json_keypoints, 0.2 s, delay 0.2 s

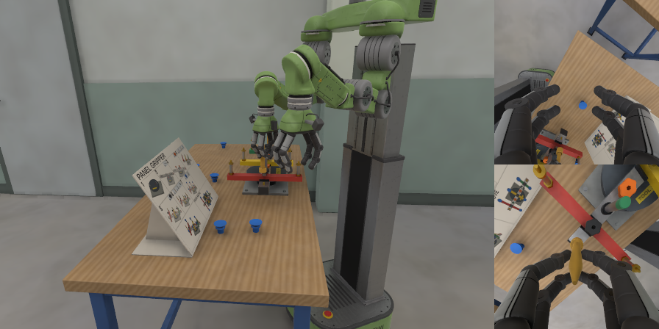R 444 82 223, 0 0 -100, -95 -32 0, 11, tips 18 -14 147, 18 14 146, -18 6 145, -18 -7 145. L 489 401 295, 0 -1 -100, 100 7 0, 51, tips 18 33 147, 18 -33 147, -18 -34 146, -18 34 147. Base. Camera 875 1092 572, -31 -89 -33, -94 34 -2
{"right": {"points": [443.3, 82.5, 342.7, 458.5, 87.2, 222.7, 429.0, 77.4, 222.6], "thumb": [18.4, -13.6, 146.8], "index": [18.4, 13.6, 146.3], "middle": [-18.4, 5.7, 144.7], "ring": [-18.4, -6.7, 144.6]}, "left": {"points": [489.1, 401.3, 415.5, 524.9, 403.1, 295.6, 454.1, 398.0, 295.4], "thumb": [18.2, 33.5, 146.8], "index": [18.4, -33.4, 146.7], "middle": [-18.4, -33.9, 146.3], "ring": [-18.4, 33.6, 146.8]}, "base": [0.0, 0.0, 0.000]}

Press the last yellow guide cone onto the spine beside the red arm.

{"right": {"points": [439.7, 86.7, 309.1, 450.1, 90.3, 189.2, 431.2, 83.7, 189.0], "thumb": [18.4, -9.5, 144.7], "index": [18.4, 7.6, 144.3], "middle": [-18.4, 4.7, 144.7], "ring": [-18.4, -5.8, 144.6]}, "left": {"points": [489.6, 401.3, 415.1, 525.5, 403.0, 295.2, 454.3, 397.9, 295.1], "thumb": [18.2, 33.7, 146.8], "index": [18.4, -33.8, 146.8], "middle": [-18.4, -33.8, 147.0], "ring": [-18.4, 33.3, 146.9]}, "base": [0.0, -0.1, 0.000]}
